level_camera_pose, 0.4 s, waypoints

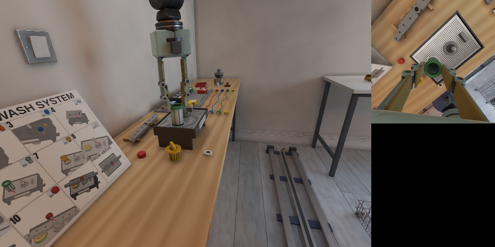R -50 184 665, -1 100 0, 92 0 38, 54. Base. Camera 1162, -3 39 92, 100 7 0
R487546416499600500592500538054 B500500500

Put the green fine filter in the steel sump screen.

R487553416499600500592500538052
